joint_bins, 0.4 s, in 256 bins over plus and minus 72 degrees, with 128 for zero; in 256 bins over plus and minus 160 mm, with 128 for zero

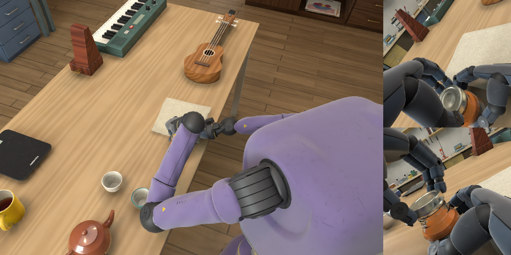R joints 60 -11 -77 54 -87 12 -153, 495 276 26, -35 86 -36, 92 38 1, 52, tips 17 7 106, 26 75 106, 7 75 106. L joints 36 44 -26 131 25 -102 54, 494 280 83, 1 0 -100, -97 -24 -1, 42, tips 16 -12 106, 26 -69 107, 7 -69 107. Torso joints 237. Camera -148 547 962, 57 -29 -77, -41 -91 3

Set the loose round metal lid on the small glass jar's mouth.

128 128 128 128 128 128 128 115 128 128 128 128 128 128 128 128 128 125 128 127 127 126 131 128 84 128 128 128 128 128 128 128 128 128 128
